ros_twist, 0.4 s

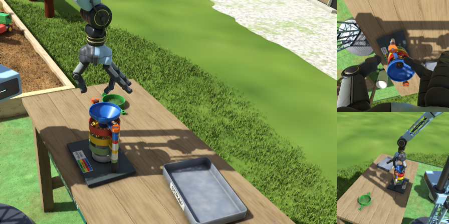R 316 440 1039, 0 0 -100, 75 66 0, 60, tips 0 -43 176, 30 123 159, 0 41 178, -30 123 158. Base. Camera 1096 -392 1652, -41 75 -52, 83 54 12

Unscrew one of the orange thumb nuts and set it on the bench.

twist: {linear: {x: -0.009, y: 0.004, z: -0.018}, angular: {x: 0.00, y: 0.00, z: -0.01}}
gripper: {position: 0.060}
thumb: {thumb_x: 0.000, thumb_y: 0.000, thumb_z: 0.000}
index: {index_x: 0.000, index_y: 0.000, index_z: 0.000}
middle: {middle_x: 0.000, middle_y: 0.000, middle_z: 0.000}
ring: {ring_x: 0.000, ring_y: 0.000, ring_z: 0.000}
cmd_vel: {linear: {x: 0.000, y: 0.000}, angular: {z: 0.000}}
